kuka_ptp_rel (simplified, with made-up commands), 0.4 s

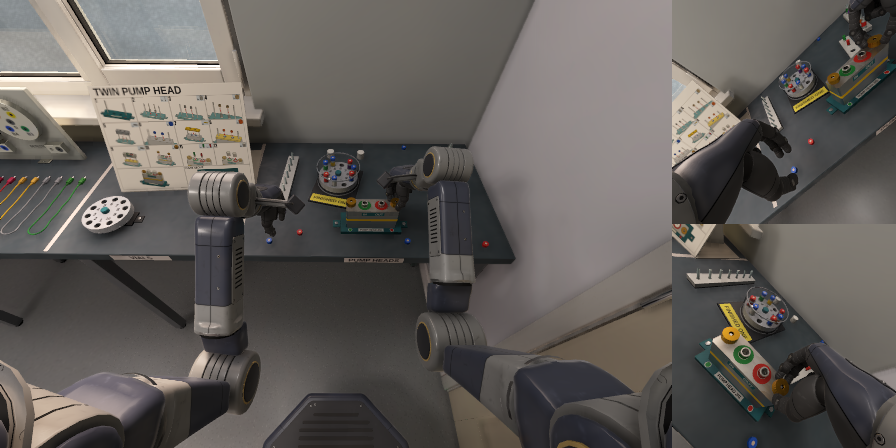R joints -7 36 7 83 4 -83 -12, 600 -155 101, -1 1 -100, 97 22 -1, 18, tips 14 30 124, 24 63 125, 6 64 125, -10 40 63, -21 39 57. L joints -14 25 8 108 -3 -97 -3, 502 140 133, -1 1 -100, -99 13 1, 31, tips 15 -24 124, 24 -70 125, 6 -70 125, -10 -40 66, -21 -39 59. Torso joints 582. Base. Head 0 52. Camera 109 0 636, 61 0 -79, 0 -100 0

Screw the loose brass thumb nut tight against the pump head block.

R: PTP_REL {A1 -10.62, A2 3.09, A3 -0.72, A4 -5.12, A5 -31.08, A6 -6.72, A7 47.85}
R: GRIP(3.8)
R: SET_index({index_x -0.1, index_y -1.2, index_z 0.1})
R: SET_ring({ring_x -0.2, ring_y 0.1, ring_z -4.1})
R: SET_little({little_x 0.7, little_y 1.1, little_z -1.8})
L: GRIP(31.0)
